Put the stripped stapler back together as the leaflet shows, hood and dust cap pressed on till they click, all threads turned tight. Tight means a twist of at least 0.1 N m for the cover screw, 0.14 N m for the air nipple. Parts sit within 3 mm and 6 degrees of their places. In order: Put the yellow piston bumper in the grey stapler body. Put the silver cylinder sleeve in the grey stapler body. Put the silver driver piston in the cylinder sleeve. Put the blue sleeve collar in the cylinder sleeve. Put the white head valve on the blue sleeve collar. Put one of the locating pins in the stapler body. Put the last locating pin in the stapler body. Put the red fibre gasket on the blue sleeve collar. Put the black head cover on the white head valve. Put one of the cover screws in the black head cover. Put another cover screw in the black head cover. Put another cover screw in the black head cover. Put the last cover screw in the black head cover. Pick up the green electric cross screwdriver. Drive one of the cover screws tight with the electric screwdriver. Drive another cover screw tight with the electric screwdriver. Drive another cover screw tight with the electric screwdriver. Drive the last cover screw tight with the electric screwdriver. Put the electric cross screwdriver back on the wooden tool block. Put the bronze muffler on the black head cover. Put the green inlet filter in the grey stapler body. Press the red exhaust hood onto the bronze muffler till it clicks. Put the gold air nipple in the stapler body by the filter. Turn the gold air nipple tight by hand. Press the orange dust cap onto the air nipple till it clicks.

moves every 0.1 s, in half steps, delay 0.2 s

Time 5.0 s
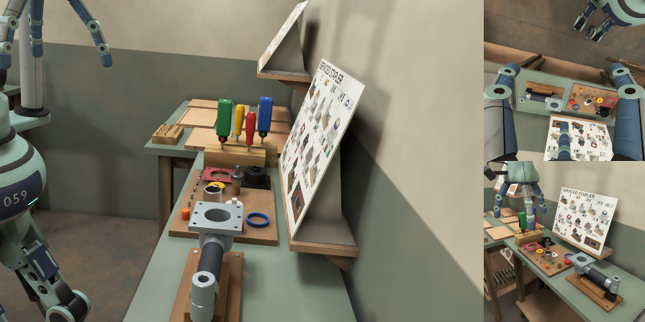C522 R433518399501600500534500594142t500418647i571541647m429541647e367440456

hold
B505499500
B517497500
B529494500
B532494500
B523495500
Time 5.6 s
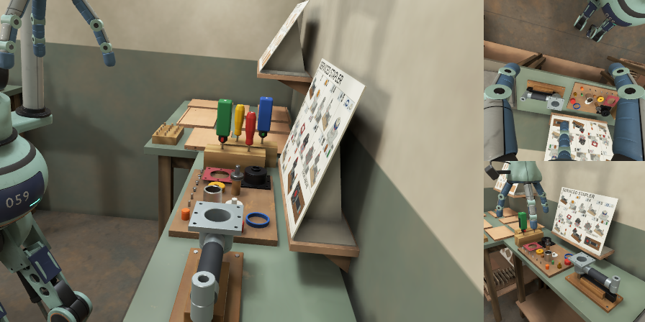C522 R436518397501600499534500594142t500418647i571541647m429541647e370440454

hold
hold
hold
hold
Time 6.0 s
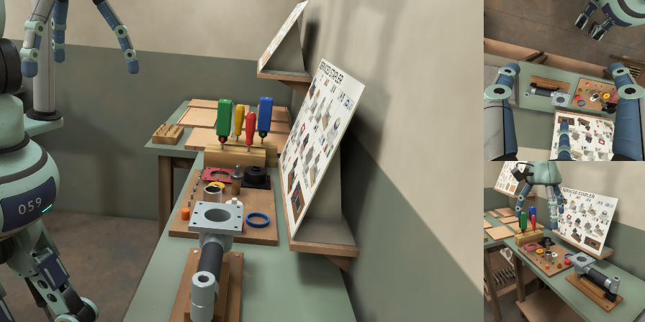C522 R444518392500600500534500594142t500418647i571541647m429541647e379440448

hold
hold
hold
hold
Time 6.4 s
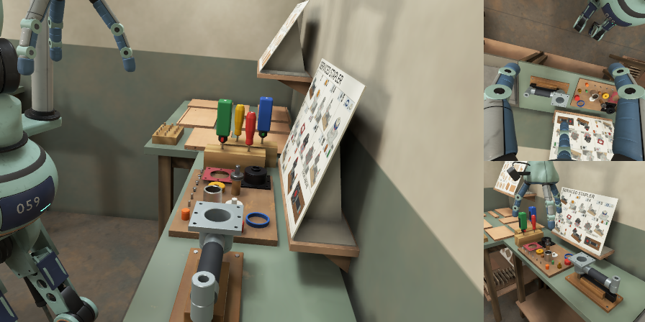C522 R444518392501600500534500594142t500418647i571541647m429541647e378440449

hold
R513506516500498500500
R522514534500494500500
R534532554500490500500
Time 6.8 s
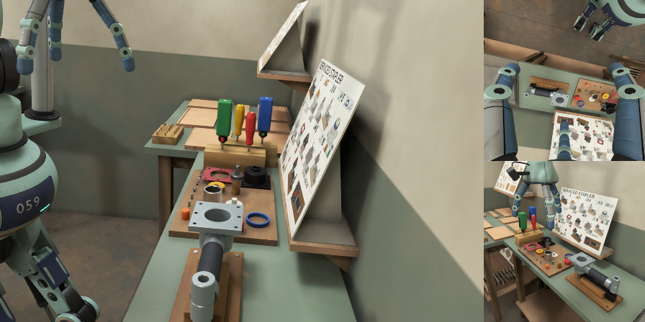C522 R444518393501600500534500594142t500418647i571541647m429541647e378440449

R544550567500488500500t500505500i496498500m504498500
R546560572500488500500
R546562572501488499500t500510500i492495500m508495500
R546564570501488499500t500503501i496497501m504497501
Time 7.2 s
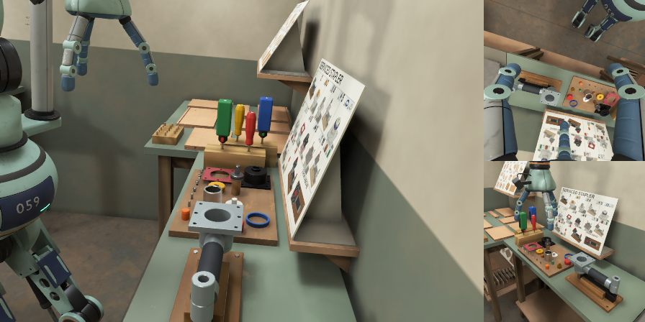C522 R452527405500600499527501596142t500421647i568539647m432539647e378440448

R546566570501488499500t500511503i484491504m516491504
R546566572501488499500t500506499i493496499m507496499
R546566572501488499500t500507498i494497498m506497498
R546568570501488499500t500504498i497498497m503498497
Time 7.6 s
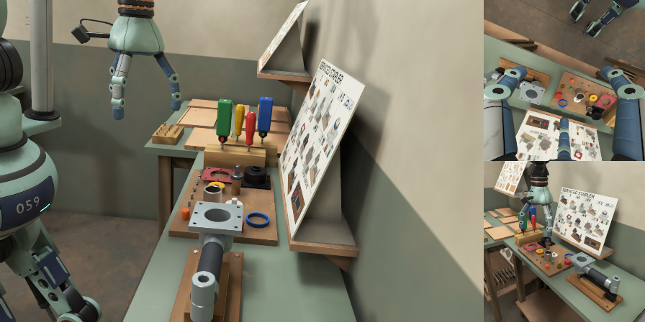C522 R462541421500600499518501598118t500431649i557533649m443533649e385441445

R546568570501488499500t500506500i492496499m508496499
R546568570501488499500t500508500i490494500m510494500
R545568568501486499500t500509500i489494500m511494500
R545570568501486499500t500508500i490494500m510494500
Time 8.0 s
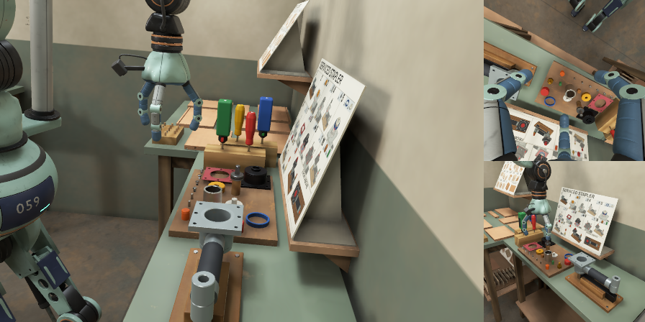C522 R472556437500600499509501600102t500438647i550529647m450529647e398444444

R545570568501488499500t500507500i490494500m510494500
R544570567501488499500t500507500i490494500m510494500
R545570568501488499500t500507500i496497500m504498500
R544572567501488499500t500511500i496498500m504498500
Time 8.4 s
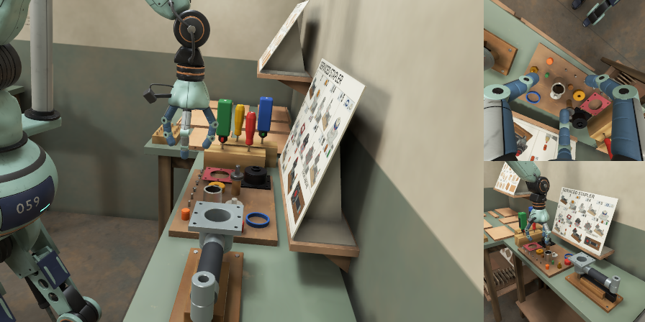C522 R482571452500600499498501600076t500448647i538522647m462522647e414450447

R545574565501488499500t500506500
R542574562501488499500t500509498i486492496m514492496
R541574561501488499500t500505500i499499500m501499500
R531560545501490499500t500509499i491495498m509495498
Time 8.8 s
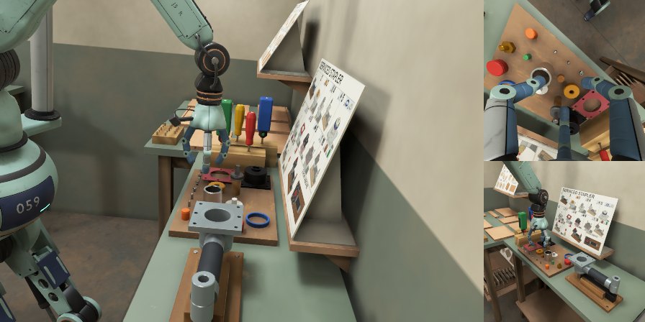C522 R492587467499600499489501599062t500458647i532519647m468519647e430461453

R518544527501494499500t500501501i506503502m494503502
R510524513
R503508503
hold
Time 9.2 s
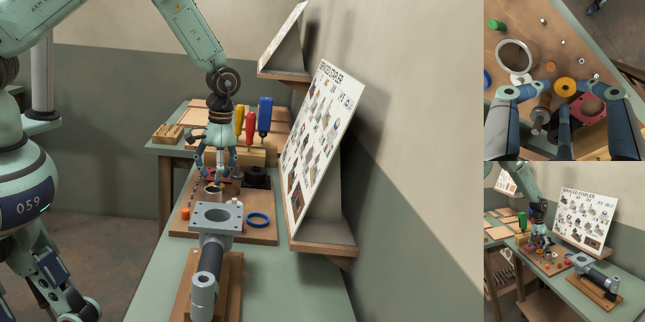C522 R497599475499600500483500599050t500465646i528516646m472516646e440471460

Ri501501500
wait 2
R503506503
R503512506
R503518506
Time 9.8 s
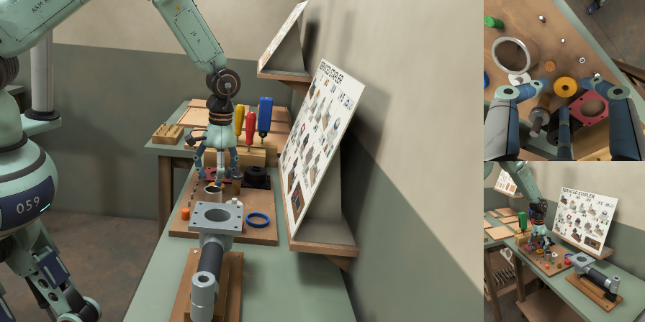C522 R498599475500600500483500599058t500463647i532518647m468518647e441472460

R501522501
R500520500
R500514500
R500510500
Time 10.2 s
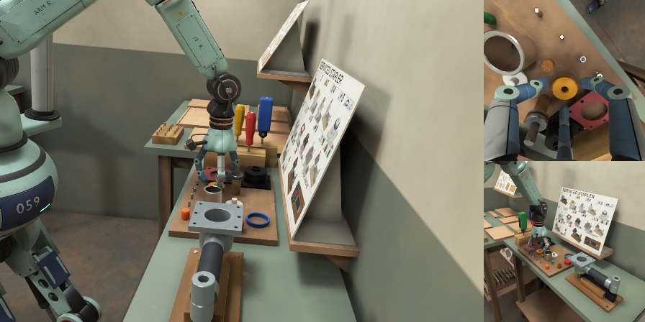C522 R498603476500600500483500599058t500463647i532518647m468518647e443475461

R500506500
hold
Rt500505500i495497500m505497500
hold
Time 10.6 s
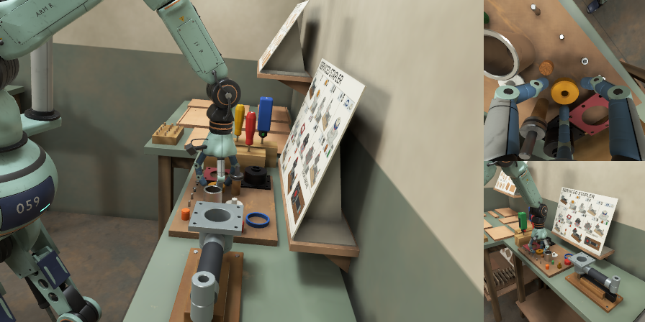C522 R498605476500600500483500599058t500463647i532518647m468518647e444476461

Rt500505500i495497500m505497500
Rt500505500i495497500m505497500
Rt500505500i495497500m505497500
Rt500505500i495497500m505497500
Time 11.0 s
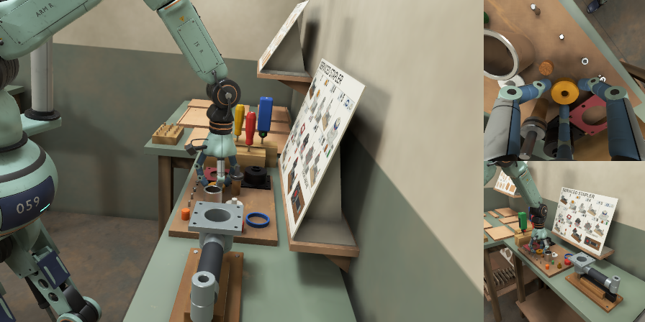C522 R498605476500600500483500599047t500468647i528516647m472516647e444476461

Rt500503499i496498498m504498498
Rt500506497i492496496m508496496
R500502500t500509496i488493494m512493494
Ri488493495m512493495
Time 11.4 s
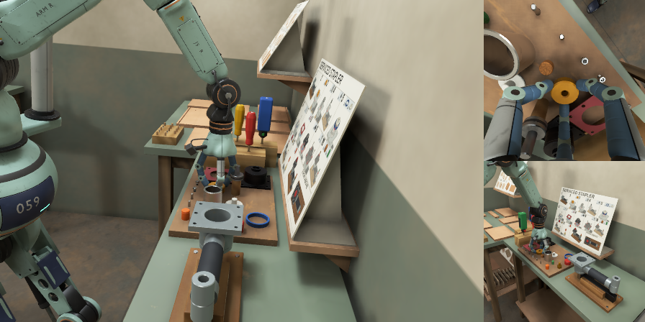C522 R498605476500600500483500599042t500471647i526515647m474514647e444476461

hold
Rm512494496
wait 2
R500492500
R499478499
R500450494
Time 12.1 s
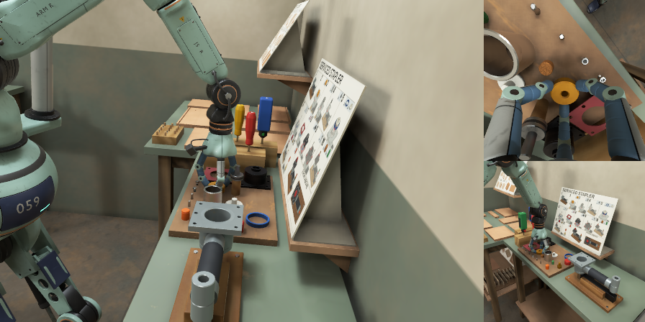C522 R498606476500600500483500599041t500472646i525514646m475514646e444476461

R501424487
R502408470
R502410453
R503416435
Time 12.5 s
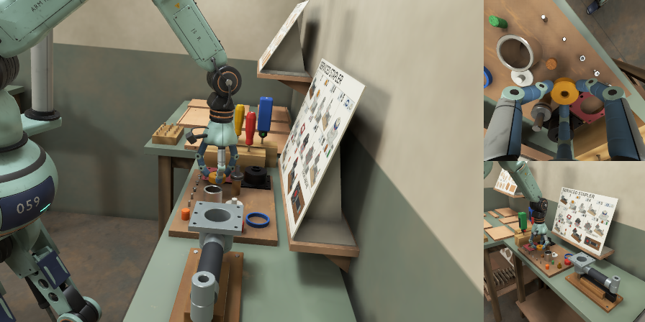C522 R498595475500600500483500599041t500472646i525514646m475514646e439470459

R503430418
R505446408
R505460402
R505470397
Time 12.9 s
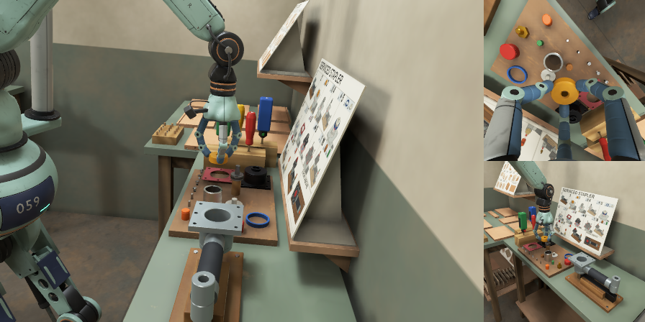C522 R499577461500600500483500599041t500472646i525514646m475514646e430461451

R505480394
R505490394
R506496393i488495496
R505504394
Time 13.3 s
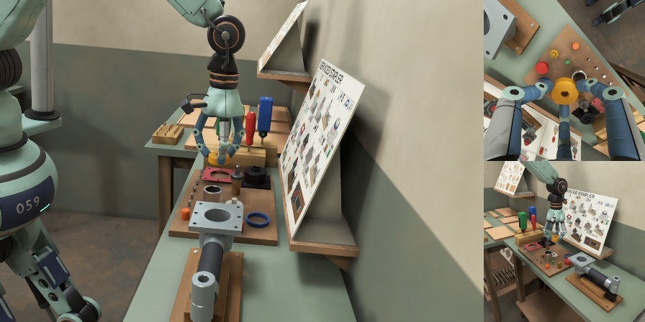C522 R499570438500600500483500599041t500472646i525514646m475514646e427459443

R505510394
R505516394
R505522402
R502528425
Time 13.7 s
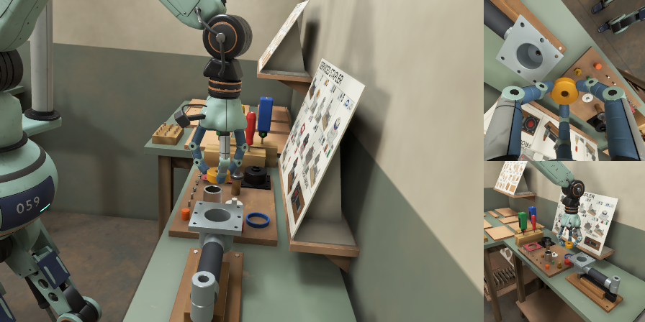C522 R500570414500600500483500599041t500472646i525515646m475514646e429462433

R502528453
R502518476
hold
hold
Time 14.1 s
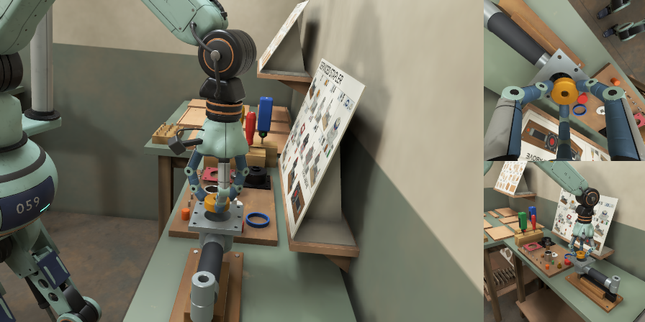C522 R501576397500600500483500599041t500472646i525515646m475514646e432467425

hold
hold
R501502501
R503504500
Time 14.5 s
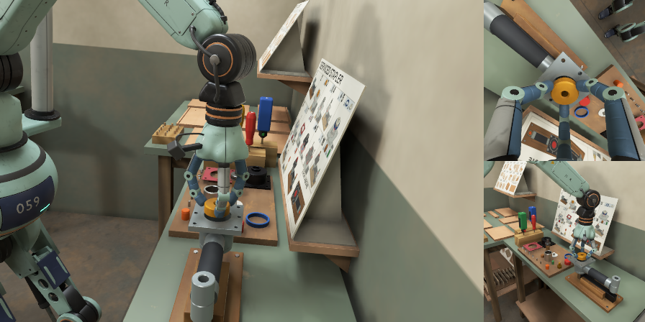C522 R501576396500600500483500599041t500472646i525515646m475514646e432468425

R503506500
R503506500
R501506501
R500506500
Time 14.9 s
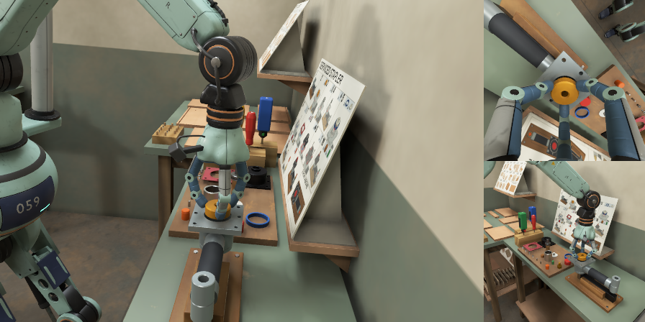C522 R502578396500600500483500599041t500472646i525515646m475514646e433468425

R500506500
R500506500
R500506500
hold
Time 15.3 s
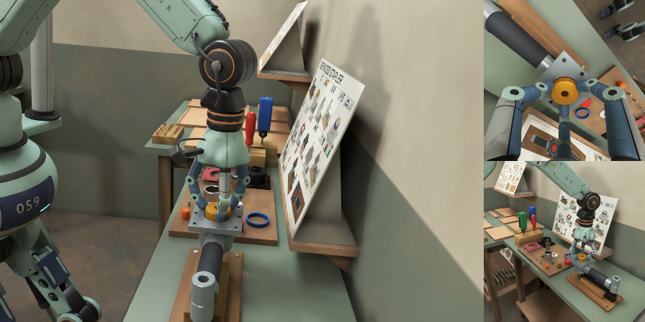C522 R502579396500600500483500599041t500472646i525515646m475514646e434469425

hold
Rt500506498i492495497m509496497
Rt500502499i497498499m503499499
Rt500499500i501501500m499501500
Rt500497500i502502500m497502500
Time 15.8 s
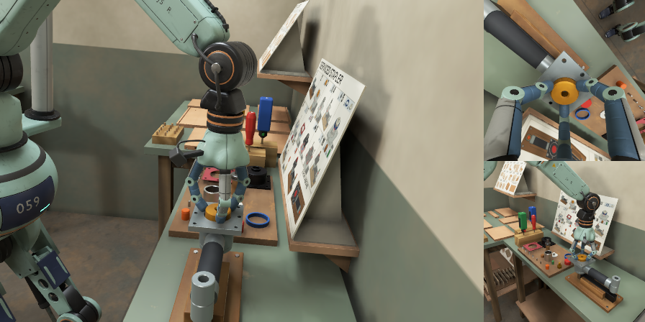C522 R502579396500600500483500599041t500472646i525514646m475514646e434469425

Rt500495500i504503500m496502500
Rt500496500i503502500
Rt500498500i502501500
Rt500499500
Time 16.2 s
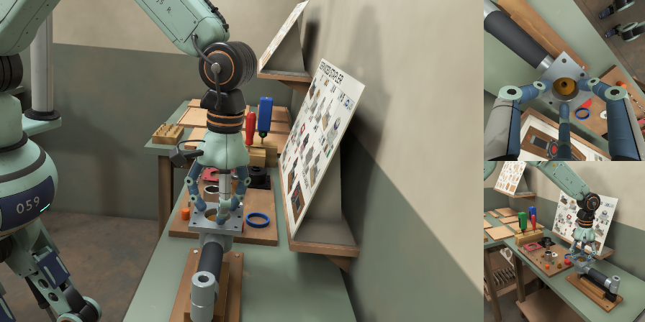C522 R502579396500600500483500599049t500468646i528517646m472516646e434469425

R500498500m499501500
Rt500499500
R500498500i501500500
R500494500
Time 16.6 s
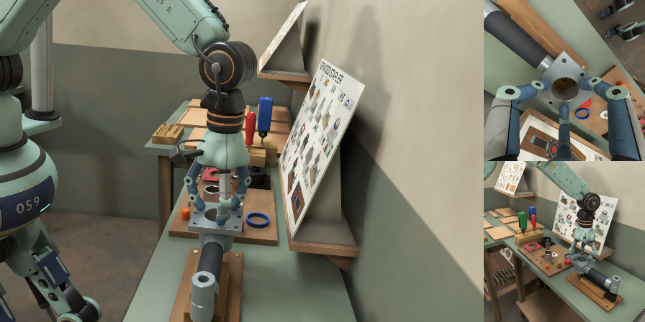C522 R502579396500600500483500599052t500466646i529517646m470517647e434469425

R500486503
R499482518
R496480538
R493486564
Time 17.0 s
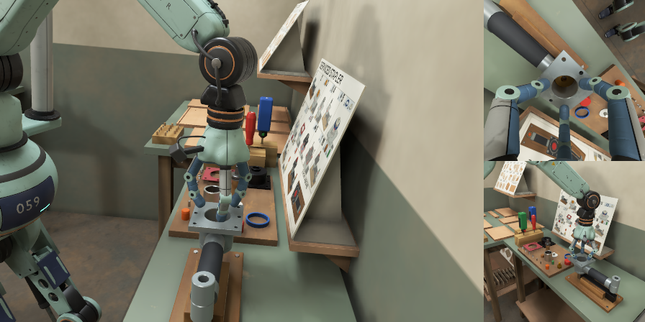C522 R502577397500600499483501599053t500466646i530517646m470517647e433468425

R491496585
R491506593
R491512593t500499500m499500500
R491516596
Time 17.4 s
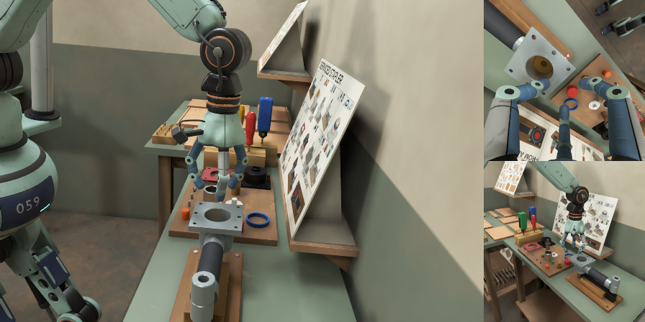C522 R500575412500600499483501599053t500466646i530517646m470517647e430464431

R491520593t500498500i502501500m498501500
R491524590t500498500
R493530589
R493536583
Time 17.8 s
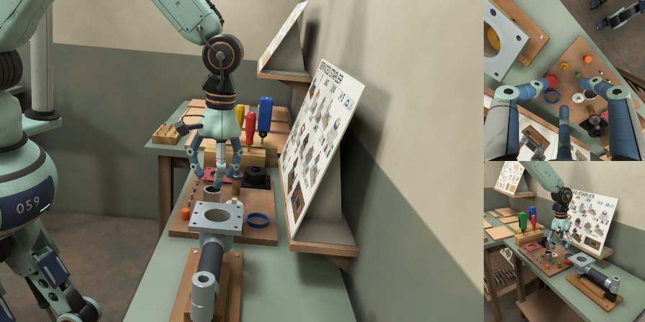C522 R498579434500600499483501599056t500464646i531518647m469518647e430462440

R494542576
R494542554
R497536528
R499522510
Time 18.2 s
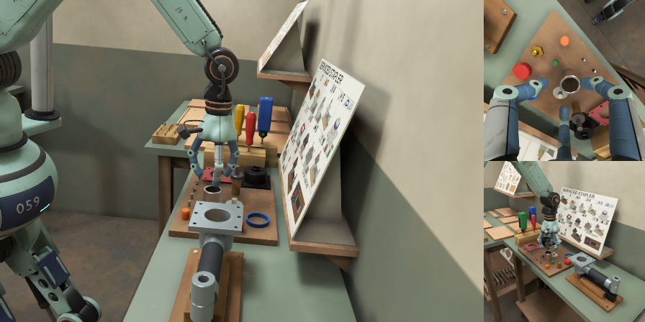C522 R497588451500600499483501599058t500463646i532518647m468518647e433464447

hold
R500500500
hold
hold
R500506500
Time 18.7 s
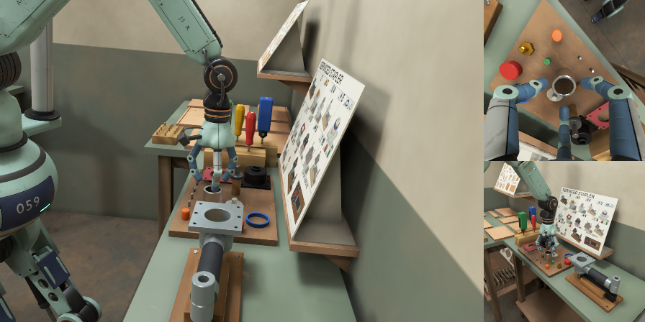C522 R496591454500600500483500599058t500463646i532518647m468518647e436466449

R500512500
R500518500
R500520500
R500518500
R500514500
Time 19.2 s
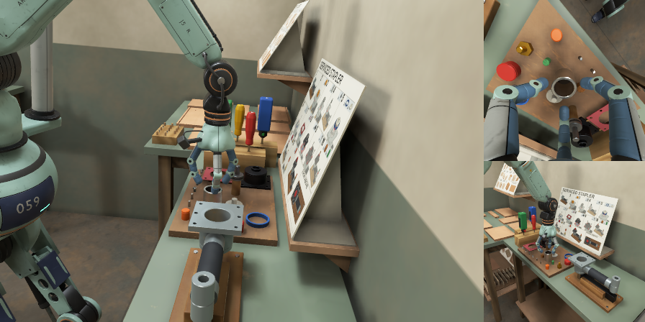C522 R496594454500600500483500599058t500463646i532518647m468518647e437467449

R500510500
R500506500
hold
hold
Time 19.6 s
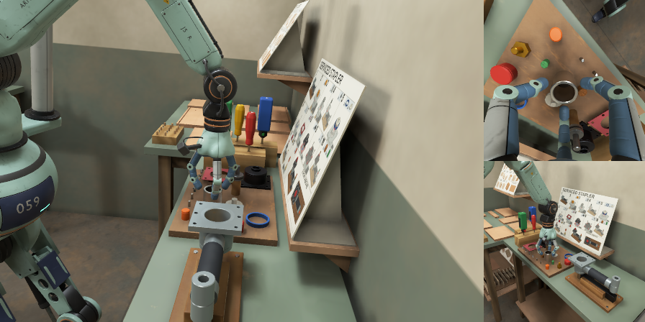C522 R496597454500600500483500599058t500463646i532518647m468518647e438469449

Rt500504500i496498500m505498500
hold
Rt500504500i496498500m504498500
Rt500504500i496498500m504497500
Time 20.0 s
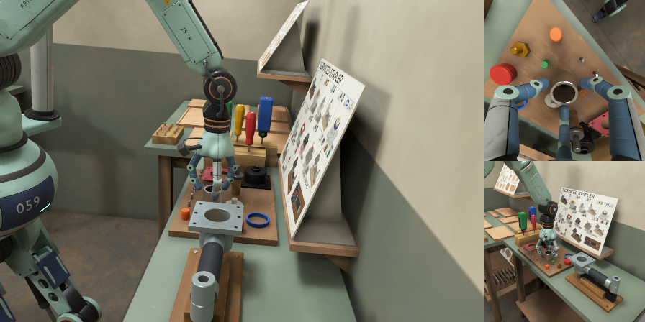C522 R496597454500600500483500599054t500465646i530517647m470517647e439469449

Rt500504500i496498500m504497500
Rt500504500i496498500m504497500
Rt500504500i496498500m501500500
Rt500502500i497498499m504498499
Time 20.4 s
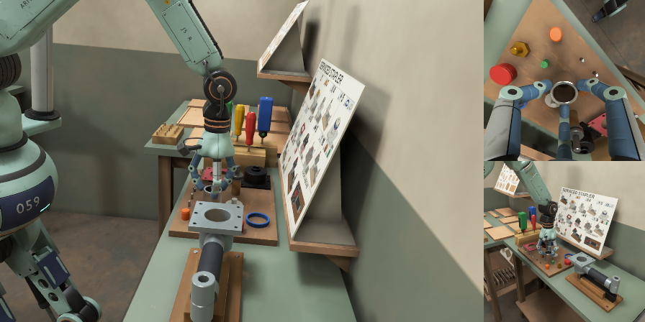C522 R497597454500600500483500599044t500470646i526515647m474515647e439469449

Rt500507498i491494496m511494496
Rt500512495i485491493m517490492
Rt500513495i484491493m517490492
hold
Ri484492493
hold
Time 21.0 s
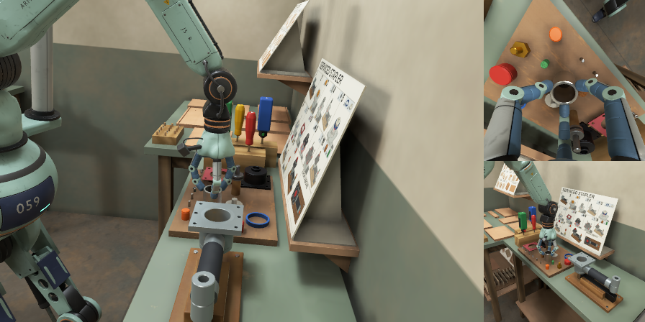C522 R496597454500600500483500599040t500472646i525514646m476514646e439469449

hold
R500492500
R500482497
R501464482
R503446460
R505436439
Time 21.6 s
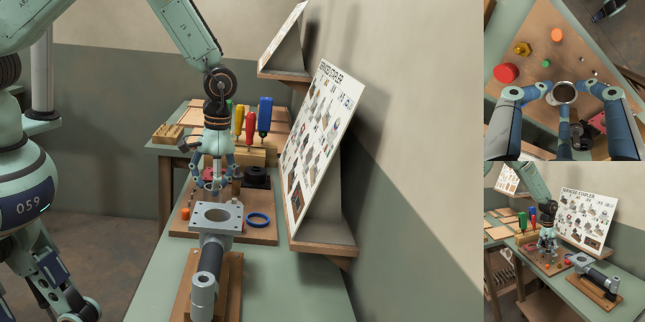C522 R496595453500600500483500599040t500472646i525514646m476514646e438468449

R507434422
R509438415
R509440412
R507442408
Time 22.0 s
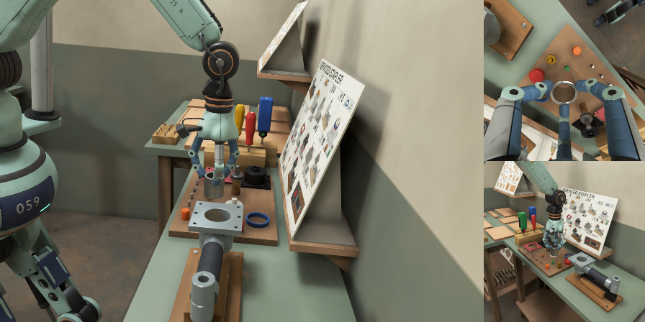C522 R498581439500600500483500599040t500472646i524514646m476514646e431463443

R507448408
R509452404
R510460405
R509476407
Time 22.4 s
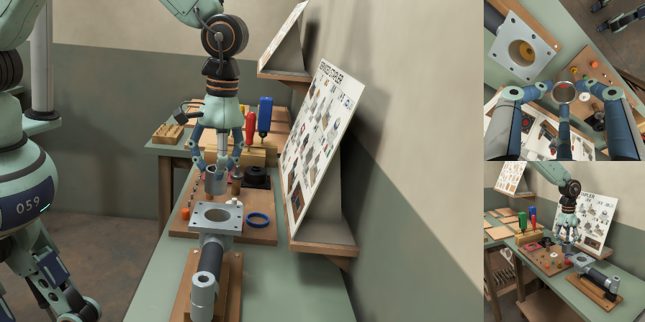C522 R499568418500600500483500599040t500472646i524514646m476514646e427460436

R507494417
R506514441
R503528472500500500500
R501522490
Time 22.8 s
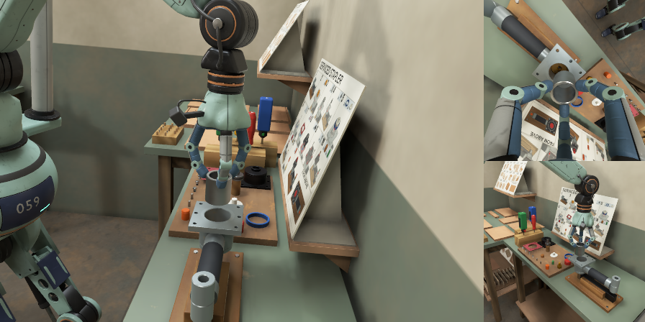C522 R501564399500600500483500599040t500472646i524514646m476514646e428463428

hold
hold
hold
hold
R501502501
